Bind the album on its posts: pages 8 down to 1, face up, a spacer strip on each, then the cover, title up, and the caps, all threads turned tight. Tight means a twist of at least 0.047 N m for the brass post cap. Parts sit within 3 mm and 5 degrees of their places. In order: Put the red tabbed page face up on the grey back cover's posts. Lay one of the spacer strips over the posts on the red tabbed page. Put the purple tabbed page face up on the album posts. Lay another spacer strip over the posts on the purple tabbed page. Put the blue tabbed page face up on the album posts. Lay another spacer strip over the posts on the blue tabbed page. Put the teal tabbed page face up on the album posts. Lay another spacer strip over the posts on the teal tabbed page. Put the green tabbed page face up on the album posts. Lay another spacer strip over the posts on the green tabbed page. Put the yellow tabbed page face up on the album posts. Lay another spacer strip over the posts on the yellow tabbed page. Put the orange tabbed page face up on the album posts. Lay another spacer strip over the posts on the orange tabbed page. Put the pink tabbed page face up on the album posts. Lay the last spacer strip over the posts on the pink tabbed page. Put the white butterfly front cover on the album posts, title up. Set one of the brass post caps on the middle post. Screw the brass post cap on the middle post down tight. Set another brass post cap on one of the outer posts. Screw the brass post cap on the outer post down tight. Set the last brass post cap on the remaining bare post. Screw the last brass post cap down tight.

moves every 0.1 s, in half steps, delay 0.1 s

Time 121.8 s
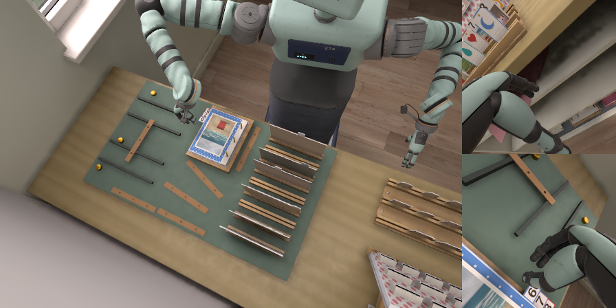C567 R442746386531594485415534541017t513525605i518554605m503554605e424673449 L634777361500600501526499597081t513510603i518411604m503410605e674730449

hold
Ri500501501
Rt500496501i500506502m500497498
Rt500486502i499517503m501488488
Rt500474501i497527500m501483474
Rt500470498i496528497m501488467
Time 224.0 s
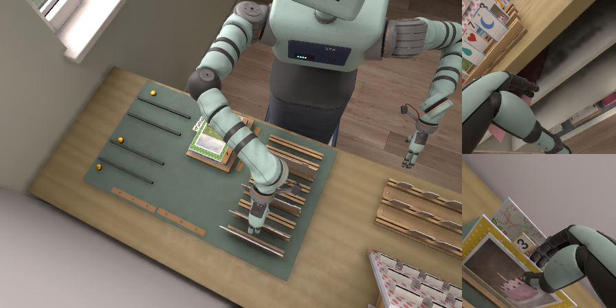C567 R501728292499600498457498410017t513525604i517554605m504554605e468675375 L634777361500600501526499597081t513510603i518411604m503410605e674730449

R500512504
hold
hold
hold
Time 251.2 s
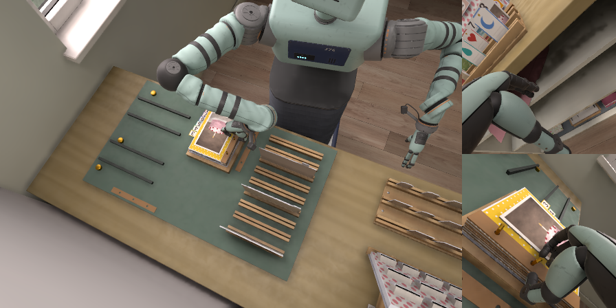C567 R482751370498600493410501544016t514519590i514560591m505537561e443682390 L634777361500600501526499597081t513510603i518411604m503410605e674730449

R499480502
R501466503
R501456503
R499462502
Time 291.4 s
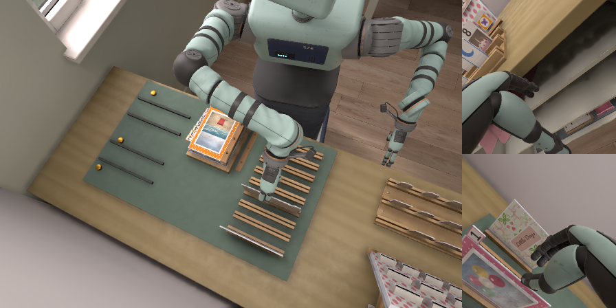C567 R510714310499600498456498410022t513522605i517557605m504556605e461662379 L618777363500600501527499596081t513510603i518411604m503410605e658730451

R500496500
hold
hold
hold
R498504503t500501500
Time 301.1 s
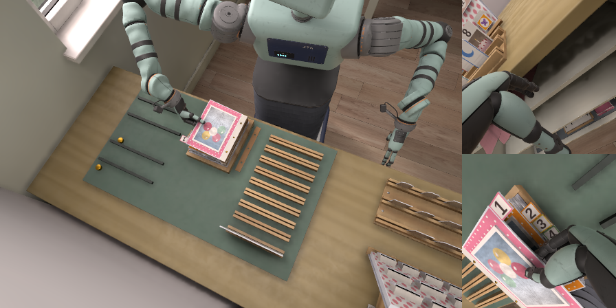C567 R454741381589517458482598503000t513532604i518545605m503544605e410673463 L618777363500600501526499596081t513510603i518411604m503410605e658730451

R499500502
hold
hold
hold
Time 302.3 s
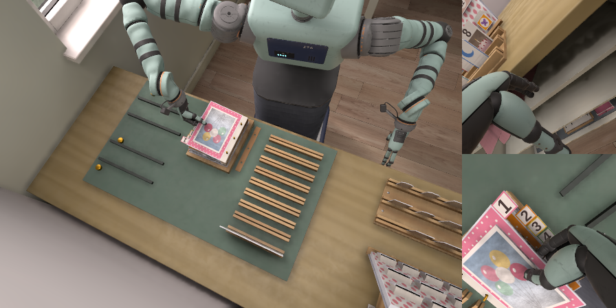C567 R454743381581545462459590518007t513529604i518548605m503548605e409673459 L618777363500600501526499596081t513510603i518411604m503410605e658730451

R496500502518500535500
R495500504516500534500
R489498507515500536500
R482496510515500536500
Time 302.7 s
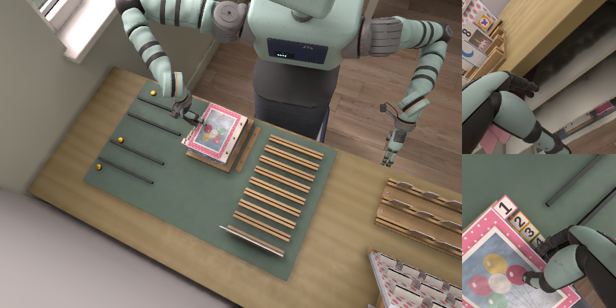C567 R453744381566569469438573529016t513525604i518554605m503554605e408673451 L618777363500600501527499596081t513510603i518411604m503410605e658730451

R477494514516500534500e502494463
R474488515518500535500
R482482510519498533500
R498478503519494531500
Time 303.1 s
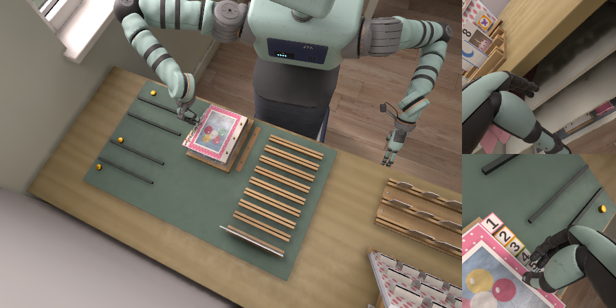C567 R447743384545587479421550537017t513525604i518554605m503554605e408672444 L618777363500600501526499596081t513510603i518411604m503410605e658730451

R532478487522486526500
R564480470525482520500
R586484457526480514500e555486353
R598486453528476513500e577482352
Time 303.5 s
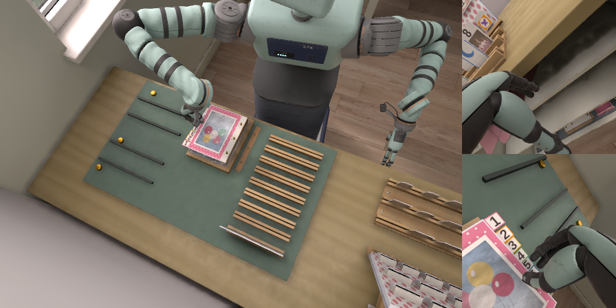C567 R452739381527596497410527535017t513525604i518554605m503554605e412670424 L618777363500600501526499596081t513510603i518411604m503410605e658730451

R601488453528476513500
R602488455528476513500
R596494457527476510500
R589500459527476510500
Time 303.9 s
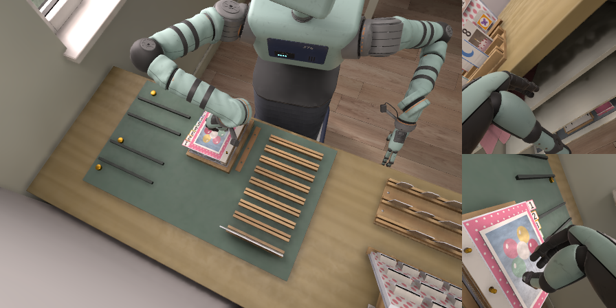C567 R474737371515596522403510523017t513525604i518554605m503554605e432667393 L618777363500600501526499596081t513510603i518411604m503410605e658730451

R572516468527476510500
R554532475526476512500
R538542481524478510500
R527544487522480509500
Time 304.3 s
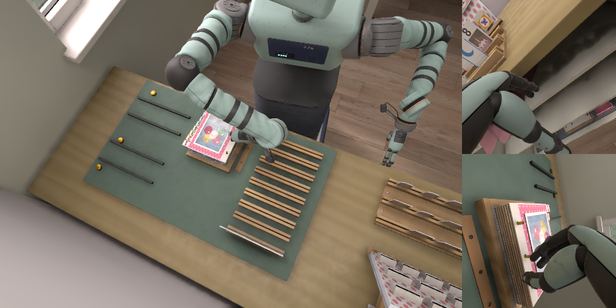C567 R490741364501590544400498506017t513525604i518554605m503554605e458667378 L618777363500600501526499596081t513510603i518411604m503410605e658730451

R517534492516484505500
R510520495510490504500
R504508500
R501500503
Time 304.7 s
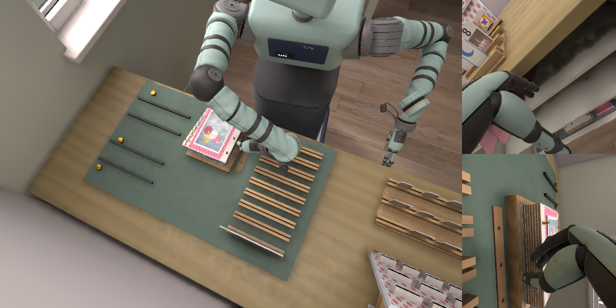C567 R494748362490583555401492493017t513525604i518554605m503554605e471672373 L618777363500600501527499596081t513510603i518411604m503410605e658730451

hold
hold
R498504503t500505500i500495500m500495500
R498512506
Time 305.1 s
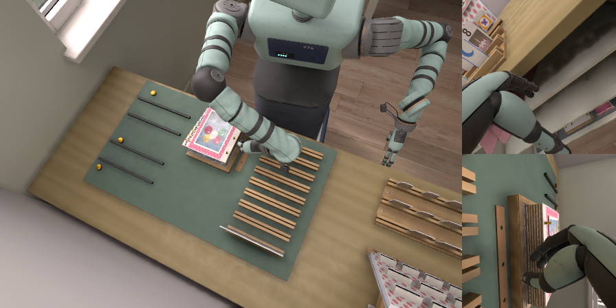C567 R495749362490583555401492493017t513525604i518554605m503554605e471672373 L618777363500600501526499596081t513510603i518411604m503410605e658730451

R496522510i500495500m500495500
R495532511m501499500
R495536511t500506498i499495498m501497499
R497532508t500501500i500498500m500499500
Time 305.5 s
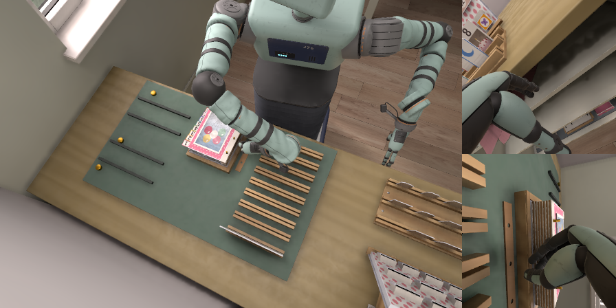C567 R494754363490583555401492493007t513529604i518549605m503549605e471676372 L618777363500600501526499596081t513510603i518411604m503410605e658730451

R498524506t500503499i500497499m500498499
R498514503t501510496i500493497m500496498
R497508501t500499501i500501500m500500501
R497502498t500501500i500499500m500499500
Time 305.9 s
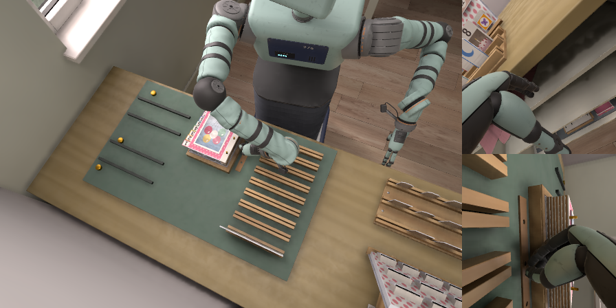C567 R494760364490583555401492493000t513534603i518544604m504546604e471681372 L618777363500600501527499596081t513510603i518411604m503410605e658730451

R493500489t500498501i500501501m500501501
R487500475t501507497i500496499m500497498e501506498
R481500462t500498501i500505502m500501500e504506498
R476500456i500506502e508504498
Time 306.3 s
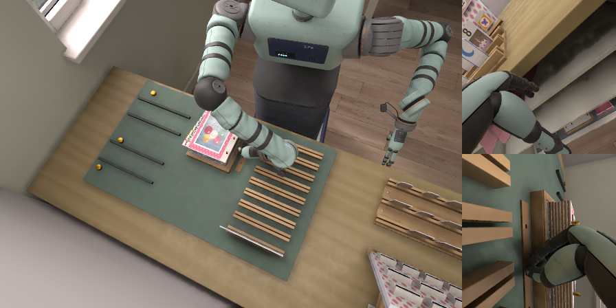C567 R493760361490583555401492493000t513534603i517542604m504546605e471681371 L618777363500600501527500596081t513510603i518411604m503410605e658730451

R475500453i501508503e510504499
R475500453i501509503m500501501
R473500452
R474500451i501507502
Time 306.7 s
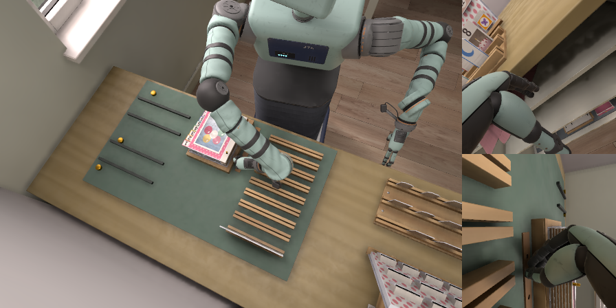C567 R488760351490583555401492493002t512531604i517545605m504547605e473682371 L618777363500600501527500596081t513510603i518411604m503410605e658730451

R474500448i501505502
R474502451
R473502452i501504501
R475500453i501501500
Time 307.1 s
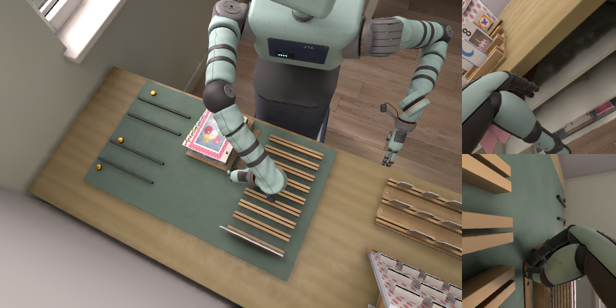C567 R483760340490583555401492494004t513531604i517548606m504547605e477685371 L618777363500600501527499596081t513510603i518411604m503410605e658730451

R480496461
R485492472i500499500
R489486484
R494482494
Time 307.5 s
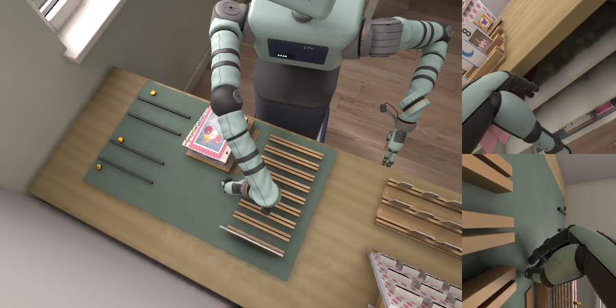C567 R479760331490583555401492493004t513531604i518549606m504547605e481690370 L618777363500600501527499596081t513510603i518411604m503410605e658730451

R497482501i500499499
R498484503
hold
hold
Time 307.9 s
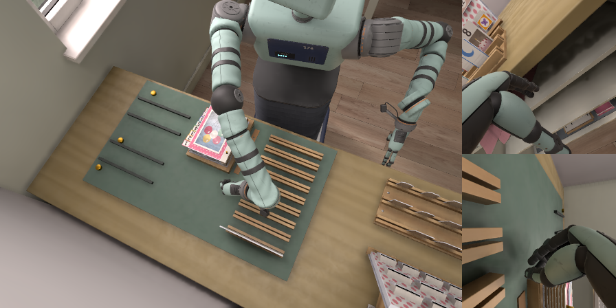C567 R478757330490583555401492493003t513531604i518547605m504547605e482688370 L618777363500600501527499596081t513510603i518411604m503410605e658730451

hold
R502498508
R505496515
R509496527
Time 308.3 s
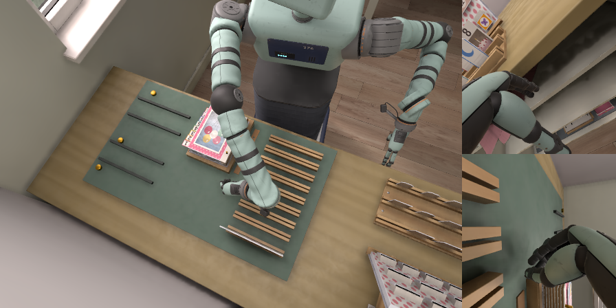C567 R478757330490583555401492493003t513531604i518547605m504547605e481687370 L618777363500600501526499596081t513510603i518411604m503410605e658730451

R514496537
R520496548
R524498555e475484503
R525498558
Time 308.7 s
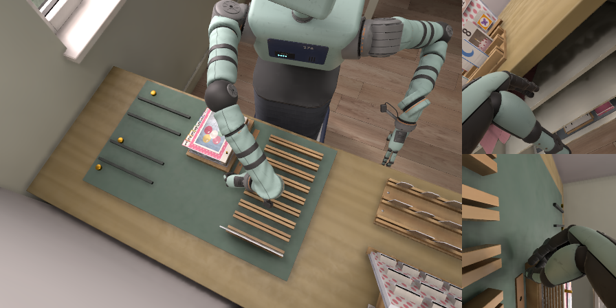C567 R481757338489583555401492493003t513531604i518547605m504547605e478682371 L618777363500600501527499596081t513510603i518411604m503410605e658730451

R524498560
R525496561
R526496559
R522500554
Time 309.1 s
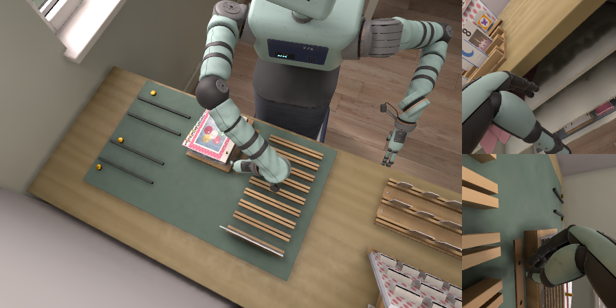C567 R487757350489583554401492493003t513531604i518547605m504547605e472679372 L618777363500600501527499596081t513510603i518411604m503410605e658730451

R520504548
R514506537
R511508528
R507510516
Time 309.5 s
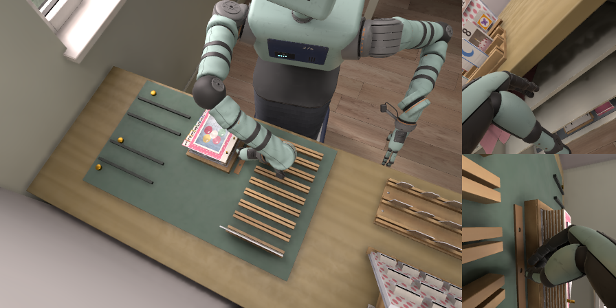C567 R492758360489583554401492493003t513531604i518547605m504547605e471679372 L618777363500600501527499596081t513510603i518411604m503410605e658730451

R501510506
R497508498
R494504494
R491502485i500501501
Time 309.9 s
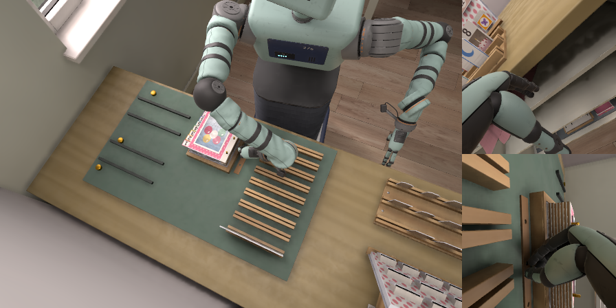C567 R493760362490583555401492493003t513531604i518546605m504547605e471681371 L618777363500600501527499596081t513510603i518411604m503410605e658730451

R485502472m500501500
R480502461
R477502457i501505502
R477502455
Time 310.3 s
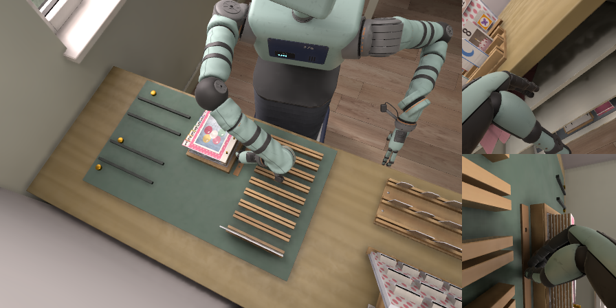C567 R490760357490583555401492493001t513531604i517543604m504547605e472681371 L618777363500600501527499596081t513510603i518411604m503410605e658731451

R475502453i502507502
R475502453i502507502
R475502453i502508503
R475500453i501505502
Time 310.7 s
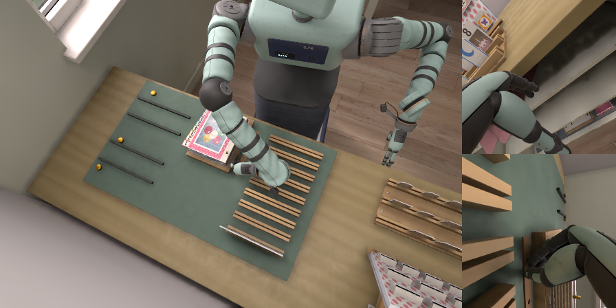C567 R486760347490583555401492494002t513531604i518545605m504547605e475682371 L618777363500600501527499596081t513510603i518411604m503410605e658731451

R473502452i501506502
R474502451i501508502
R477502457
R481500467i501508502
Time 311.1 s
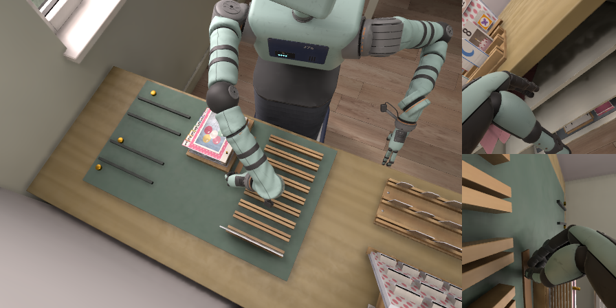C567 R481760336490583555400492494002t513531604i517544605m504547605e479686370 L618777363500600501526500596081t513510603i518411604m503410605e658731451

R484494476i501508502
R491484487i500499500
R496482495i500497499
R497484501i499496499
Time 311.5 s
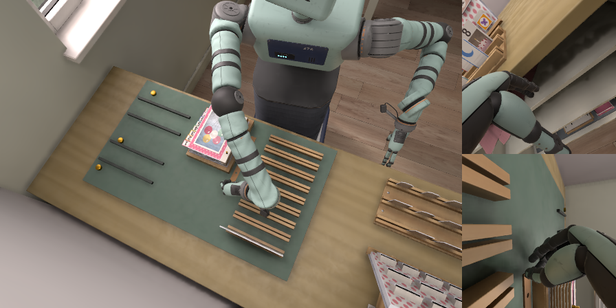C567 R478759330490583555401492493006t513531604i518552606m504547605e482689370 L618777363500600501527499596081t513510603i518411604m503410605e658730451

R498488503
R498492503i500498500
Ri500499500
hold
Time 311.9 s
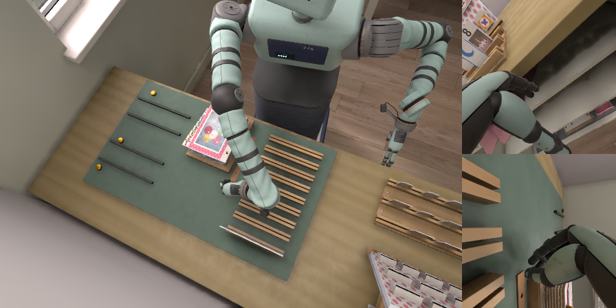C567 R478757330490583555401492493004t513531604i518548606m504547605e482688370 L618777363500600501526499596081t513510603i518411604m503410605e658730451

hold
hold
R504496509
R507496519
R511498531e482488503
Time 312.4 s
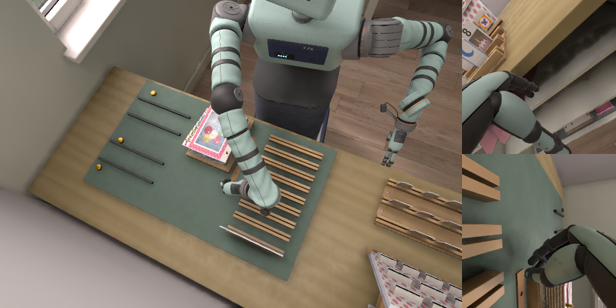C567 R479757331490583555401492493003t513531604i518547606m504547605e482687370 L618777363500600501527499596081t513510603i518411604m503410605e658730451

R517498541e476484504
R522496552
R525496558
R525496561
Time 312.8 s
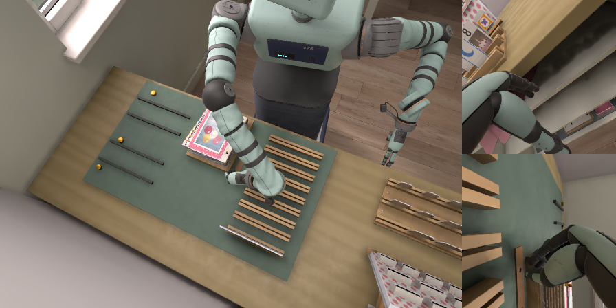C567 R483757340489583554401492493003t513531604i518547606m504547605e477682371 L618777363500600501526499596081t513510603i518411604m503410605e658730451

R525498558
R522502552
R518506542
R511510528
